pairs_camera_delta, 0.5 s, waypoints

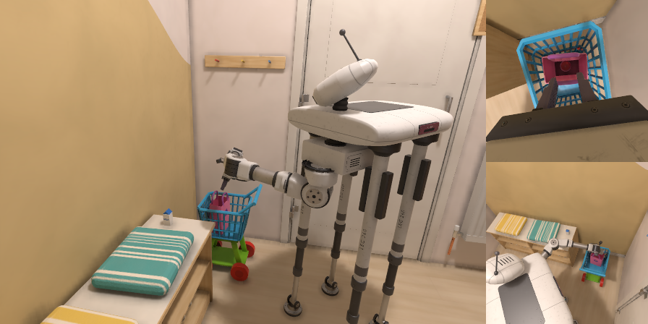R -115 144 1694, -34 84 42, 21 -37 90, 38. Camera 1259, 2 -94 -33

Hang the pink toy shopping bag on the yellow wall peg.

position x=+31 y=+10 z=+17 rotation rx=+12.1 ry=-31.9 rz=+8.4
